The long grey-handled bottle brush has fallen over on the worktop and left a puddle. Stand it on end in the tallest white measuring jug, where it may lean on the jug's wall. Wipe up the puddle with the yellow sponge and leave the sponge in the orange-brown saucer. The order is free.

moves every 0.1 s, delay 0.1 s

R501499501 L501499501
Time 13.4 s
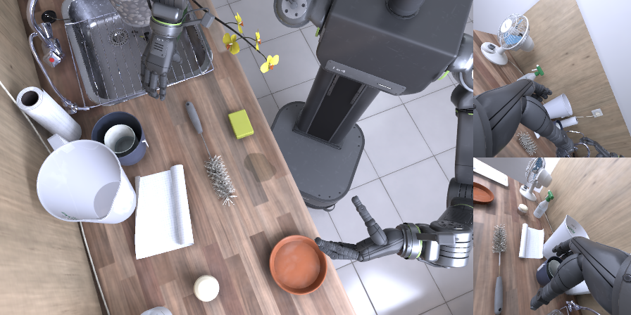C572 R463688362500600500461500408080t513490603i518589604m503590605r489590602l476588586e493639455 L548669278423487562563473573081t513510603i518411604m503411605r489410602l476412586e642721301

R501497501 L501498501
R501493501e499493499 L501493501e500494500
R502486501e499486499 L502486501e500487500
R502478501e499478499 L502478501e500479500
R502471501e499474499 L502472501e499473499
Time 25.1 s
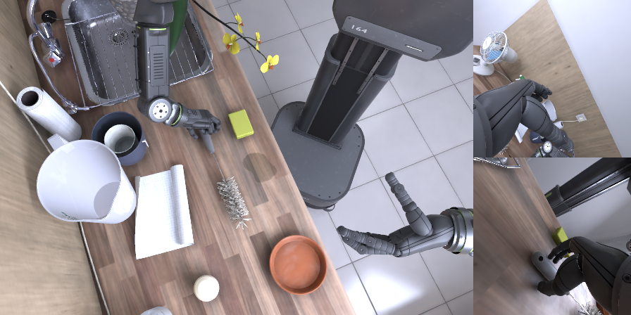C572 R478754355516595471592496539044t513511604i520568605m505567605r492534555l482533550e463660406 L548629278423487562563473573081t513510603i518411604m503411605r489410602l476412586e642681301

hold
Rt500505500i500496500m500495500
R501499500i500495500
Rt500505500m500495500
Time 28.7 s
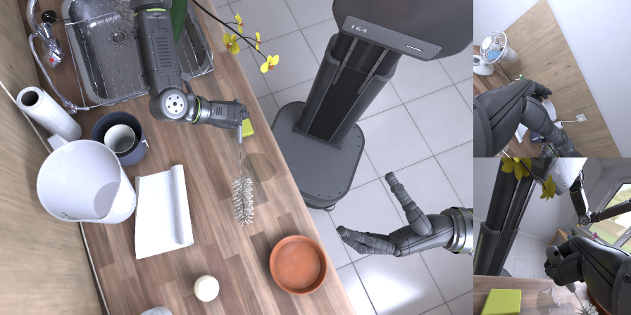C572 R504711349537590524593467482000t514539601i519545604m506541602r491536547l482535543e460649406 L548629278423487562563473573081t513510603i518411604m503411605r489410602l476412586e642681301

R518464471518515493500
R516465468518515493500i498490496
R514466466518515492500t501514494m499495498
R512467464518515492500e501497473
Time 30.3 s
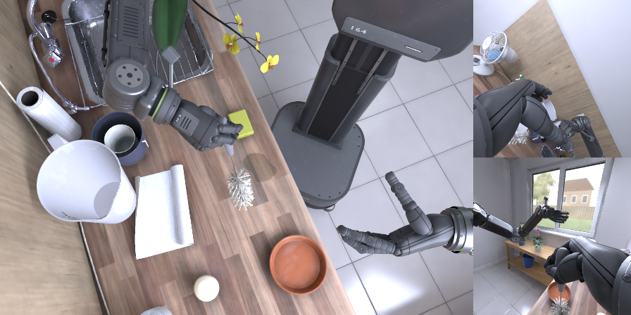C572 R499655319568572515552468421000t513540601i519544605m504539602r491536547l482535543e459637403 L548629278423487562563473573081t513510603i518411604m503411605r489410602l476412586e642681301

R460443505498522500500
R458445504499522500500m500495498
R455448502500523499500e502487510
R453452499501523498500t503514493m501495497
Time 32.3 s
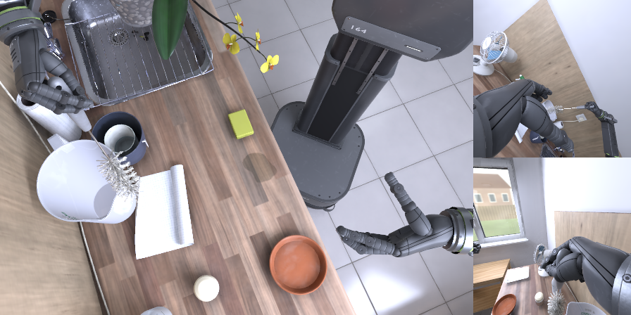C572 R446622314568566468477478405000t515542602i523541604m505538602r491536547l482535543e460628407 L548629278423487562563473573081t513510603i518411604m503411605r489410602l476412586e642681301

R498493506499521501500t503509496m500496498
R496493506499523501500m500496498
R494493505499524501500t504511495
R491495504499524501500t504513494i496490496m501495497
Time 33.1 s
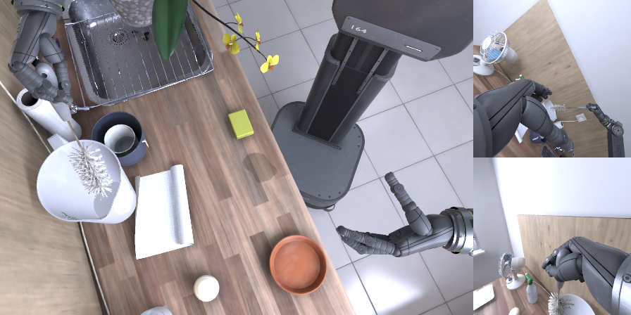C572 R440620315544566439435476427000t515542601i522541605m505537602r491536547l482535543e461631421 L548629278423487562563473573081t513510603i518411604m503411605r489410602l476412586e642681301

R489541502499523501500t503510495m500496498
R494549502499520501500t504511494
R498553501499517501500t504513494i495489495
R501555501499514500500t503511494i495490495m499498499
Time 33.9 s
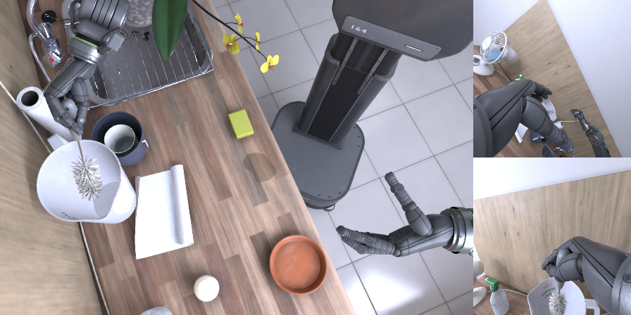C572 R433654315514565425411475461000t514542601i521541605m505537603r491536547l482535543e464637431 L548629278423487562563473573081t513510603i518411604m503411605r489410602l476412586e642681301

R504556501500505501500i497491496
R505555501500504501500t504513494i495490495m499498499
R505551501500504500500t504515492i495488494m499497499
R505544501500503500500t504511495i497490496m499500500
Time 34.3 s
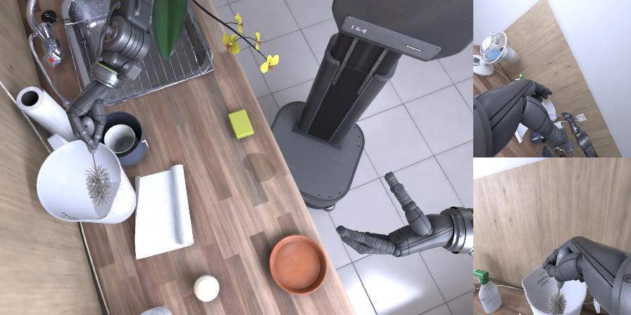C572 R434670315510565425410474466000t515542602i520543605m505537603r491536547l482535543e464638430 L548629278423487562563473573081t513510603i518411604m503411605r489410602l476412586e642681301

R504536501m500499500
R503528501t505512494
R503520501500501500500t505514492i497485493m500496497
R502514501t505515492
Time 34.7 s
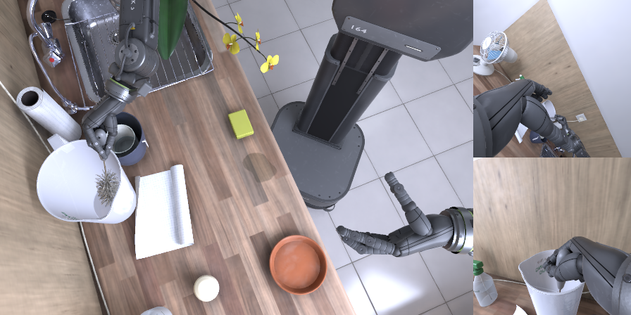C572 R434683315508565424409474469000t514542602i521544606m505537603r491536547l482535543e463639427 L548629278423487562563473573081t513510603i518411604m503411605r489410602l476412586e642681301

R502509501500501500500m500497498
Ri501485494m499496498
hold
Rt505518490i501484493m499496498
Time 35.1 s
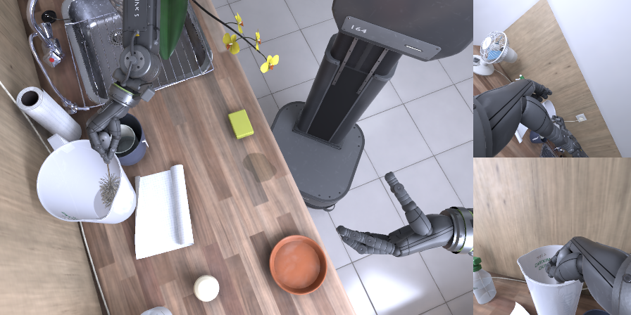C572 R435687315507565424408474469000t515541602i516546606m505535602r491536547l482535543e462640426 L548629278423487562563473573081t513510603i518411604m503411605r489410602l476412586e642681301

hold
hold
R501499500t503510495i498491497m500497499
Rt501501500i499499500m500499500
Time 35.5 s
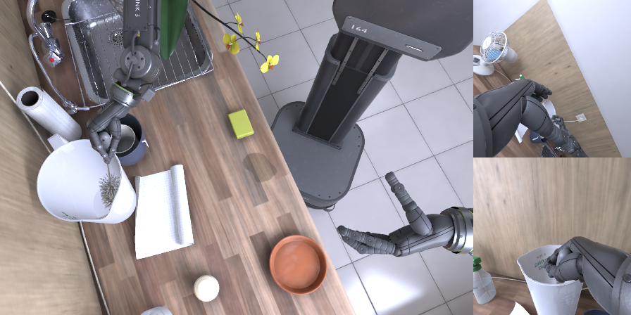C572 R435687315507565424408474469000t515543601i520545606m505535602r491536547l482535543e462640426 L548629278423487562563473573081t513510603i518411604m503411605r489410602l476412586e642681301

R501498500t500499500i499501500m500501500
Rt499498500i499501499m500502499
Rt499498500i499501499m500503500
R502498501t500496500i499502499m501503500
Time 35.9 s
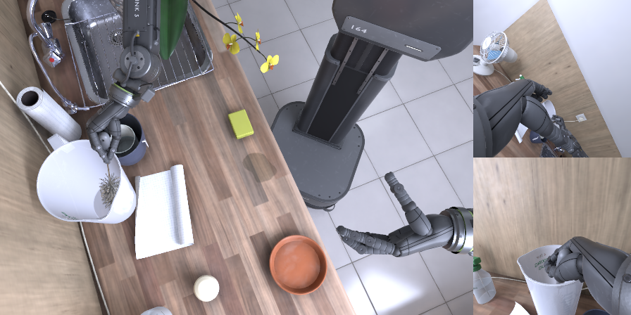C572 R435687315507565424408474469000t515541602i520548607m505536602r491536547l482535543e462640426 L548629278423487562563473573081t513510603i518411604m503411605r489410602l476412586e642681301

Rt499488502i500505500m502513502r500499502l500499502
R502498501t498480503i500509500m501520503r500499503
Rt497476503i500514499m501521503r501497504l501498505
Rt498476501i500515499m500521502r500499505l500499502
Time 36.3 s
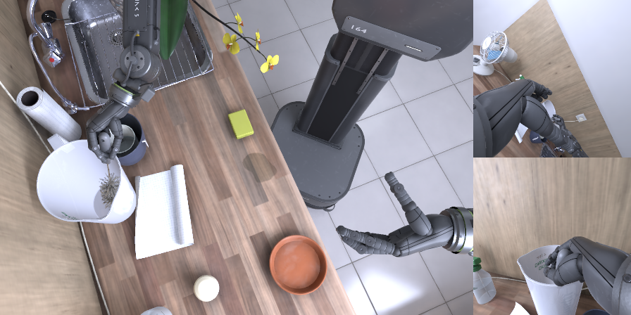C572 R435687315507565424408474469005t515532603i519553606m506547603r491535548l481535544e462640426 L548629278423487562563473573081t513510603i518411604m503411605r489410602l476412586e642681301

Rt499478500i500517499m499520501l501498503
R501498501i501513500m499516501r500500503l501499502
R501495506t500492500
R500491513r500500502
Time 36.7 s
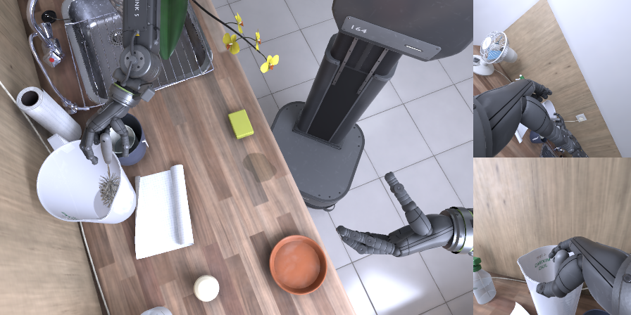C572 R435687315507565424408474469054t513506604i519572605m506572605r491534553l482532548e462640426 L548629278423487562563473573081t513510603i518411604m503411605r489410602l476412586e642681301

R500483525l500500501
R501476537
R507471545
R516470548l500500501
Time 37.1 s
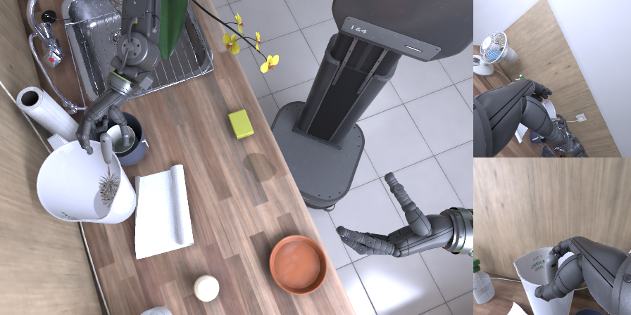C572 R434683322507565424408474470060t513503604i520575605m506575605r492534555l482532549e465639433 L548629278423487562563473573081t513510603i518411604m503411605r489410602l476412586e642681301

R528472546
R536475542
R536480534
R531485526
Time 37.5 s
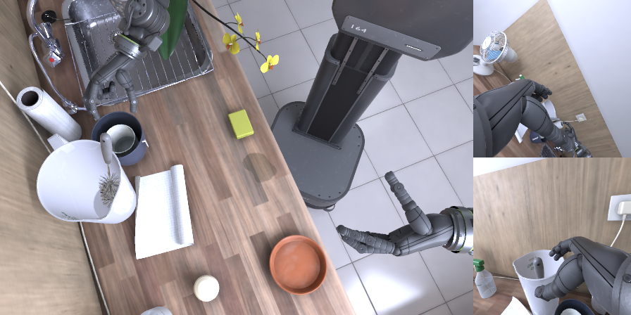C572 R440674337507565424408474470060t513503604i520575605m506575605r491534555l482532550e474635449 L548629278423487562563473573081t513510603i518411604m503411605r489410602l476412586e642681301

R521491516
hold
hold
R502499501500500500500
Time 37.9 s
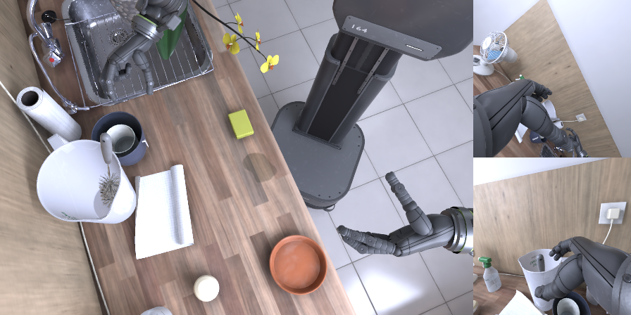C572 R448670343507565424408474470060t513503604i520575605m506575605r491534555l482532550e479633456 L548629278423487562563473573081t513510603i518411604m503411605r489410602l476412586e642681301

hold
hold
hold
R502499501
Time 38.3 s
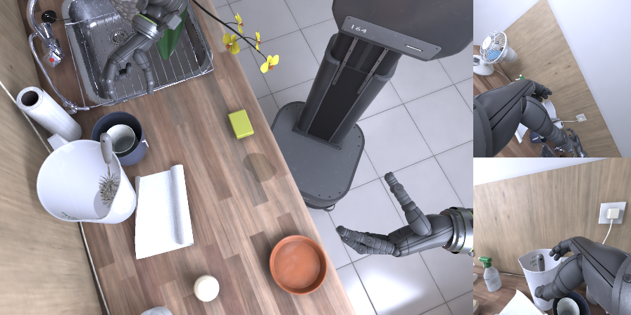C572 R448670344507565424408474470060t513503604i520575605m506575605r491534555l482532550e480633456 L548629278423487562563473573081t513510603i518411604m503411605r489410602l476412586e642681301

hold
hold
R502499501
hold
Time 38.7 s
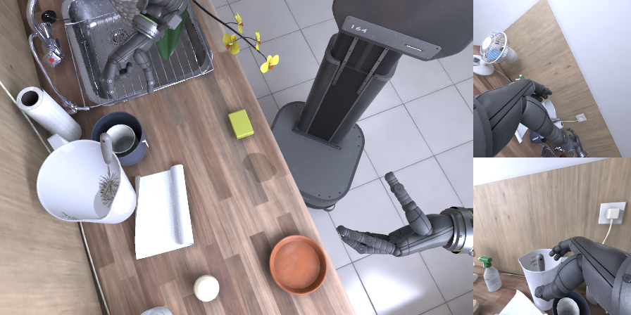C572 R448670344507565424408474470060t513503604i520575605m506575605r491534555l482532550e480633456 L548629278423487562563473573081t513510603i518411604m503411605r489410602l476412586e642681301

hold
hold
Li501500500r500507501l500501501
Lm501500500r500532497l501517506
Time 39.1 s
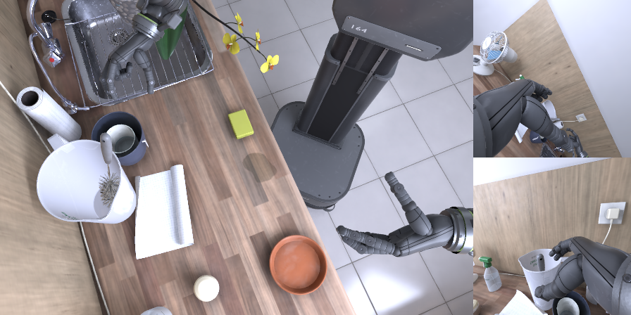C572 R448670344507565424408474470060t513503604i520575605m506575605r491534555l482532550e480633457 L548629278423487562563473573081t513510603i518411604m503411605r489410602l476412586e642681301

Li502500500m502500500r501553476l505544499
Lr502548460l506553476
Lr502525458l504537460
Lr501505474
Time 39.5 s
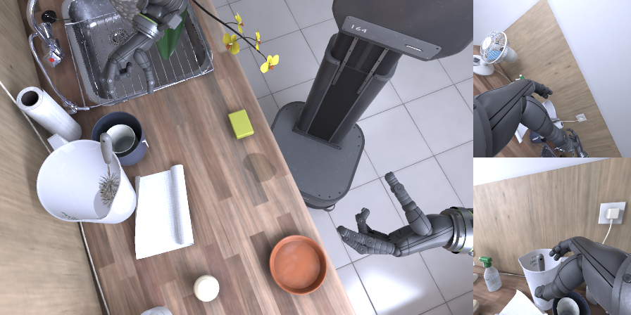C572 R448670344507565424408474470060t513503604i520575605m506575605r491534555l482532550e480633457 L548629278423487562563473573081t513510603i519411604m505411605r491461582l481454585e642681301

Lr500500492l500499485
Lr500500498l500499496
L499505505498501499500t500495501i500506501m500505500r500500498l501500497
L495514512494502497500
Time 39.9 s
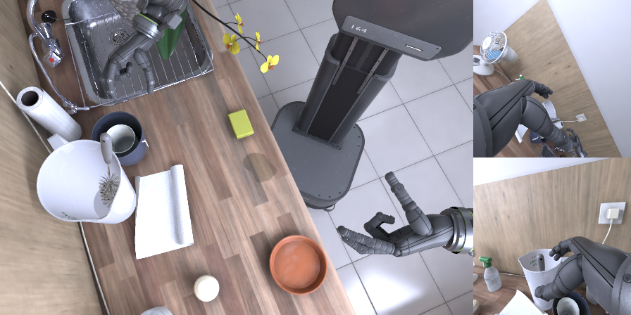C572 R448670344507565424408474470060t513503604i520575605m506575605r491534555l482532550e480633457 L548629278423487562563473573081t513511603i520411604m505411605r491467558l482467552e642681301

L490526521489504494500m500505500
L485537530485506491500t500494501i500502500m500501500
L482545537482507490500t500487502i500506501m500505500r500500498l500500499
L481549539481508489500t500499500i501500500m500502500r500499500l500500501
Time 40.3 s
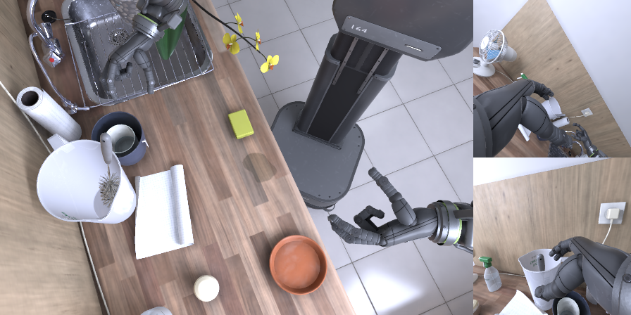C572 R448670344507565424408474470060t513503604i520575605m506575605r491534555l482532550e480633457 L545637284425498566564476573076t513505604i520417605m505416605r492466555l482467550e642682302

L480551540480508489500i500499500m500501500r500500501
L480551541481508490500r500500501l500500501
L480552541481509490500
L480552541481509491500
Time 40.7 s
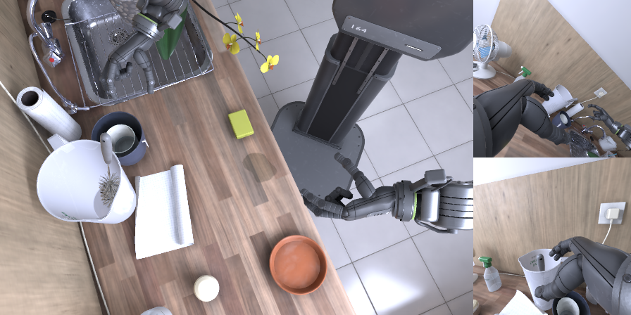C572 R448670344507565424408474470060t513503604i520575605m506575605r491534555l482532550e480633457 L537656298433524570569484571073t513503605i520418606m505417605r492466556l482467551e641687306

L480552541482509492500
L480553541482509493500
L481553541483510493500
L481552541484510494500
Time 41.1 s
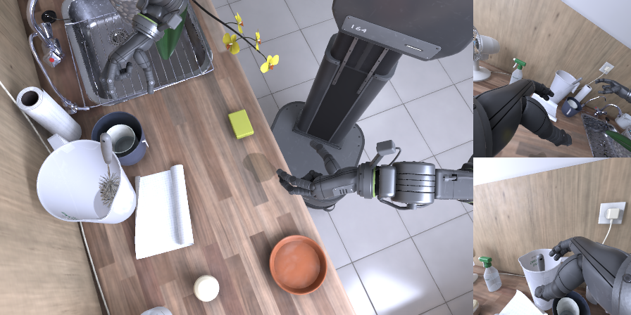C572 R448670344507565424408474470060t513503604i520575605m506575605r491534555l482532550e480633457 L530672310442542570574491567074t513504604i520418606m505417605r492466555l482467550e638690308

L481553541485510495500
L481553542486510496500
L481553542487510496500
L481552543487509497500
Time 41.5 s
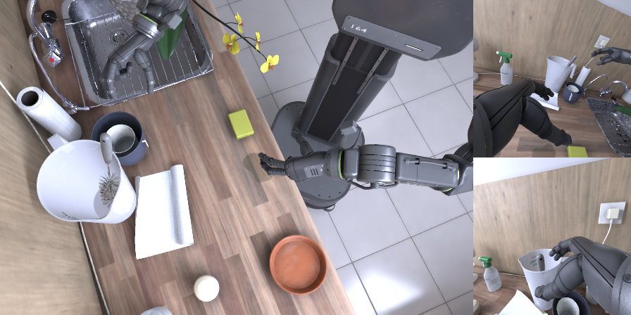C572 R448670344507565424408474470060t513503604i520575605m506575605r491534555l482532550e480633456 L523693324454559567581498558074t513504604i520418606m505417605r492466555l482467550e632696314

L481552543488509497500
L481551544489509498500
L481551544489508497500
L481551544489507497500
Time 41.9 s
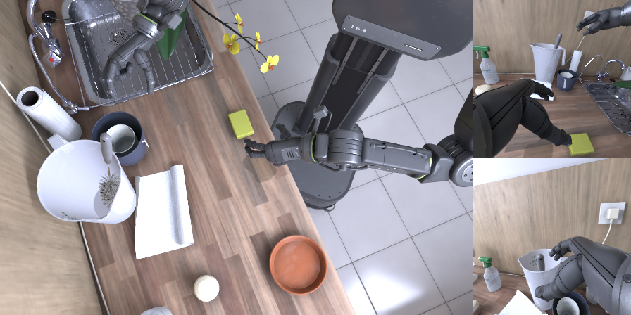C572 R448670344507565424408474470060t513503604i520575605m506575605r491534555l482532550e480633456 L517708336462568563586501550074t513504604i520418606m505417605r492466555l482467550e627699319

L481552544489507497500
L482553543490507498500
L483554540490506498500
L485555536491505498500
